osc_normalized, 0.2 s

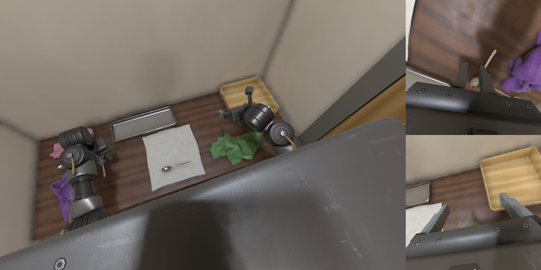R 493 -300 188, 72 0 -70, -1 -100 0, 110. L 506 294 69, -1 0 -100, -25 97 0, 24. Base. Camera 110 -22 820, 43 -16 -89, -34 -94 0

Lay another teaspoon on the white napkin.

[0.000, 0.000, 0.000, 0.000, 0.000, 0.000, -1.00, 0.067, 0.127, -0.034, -0.006, -0.003, -0.197, 0.56, 0.000, 0.000, 0.000]
